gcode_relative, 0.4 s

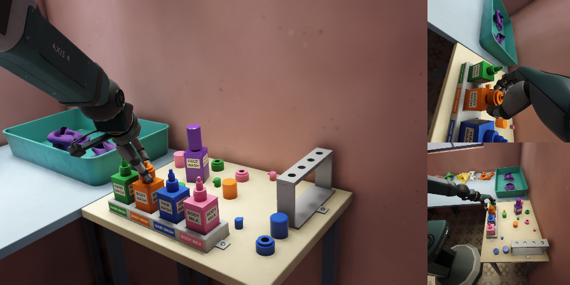R 508 231 917, 30 -20 -93, 60 80 2, 39, tips 15 20 124, 24 74 126, 6 74 125. Base. Camera 7 -395 1269, 71 61 -35, 63 -78 -7

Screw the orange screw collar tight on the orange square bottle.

G91 G1 X-0.9 Y0.4 Z0.1 A-5.9 B-7.1 C9.4 S38.9
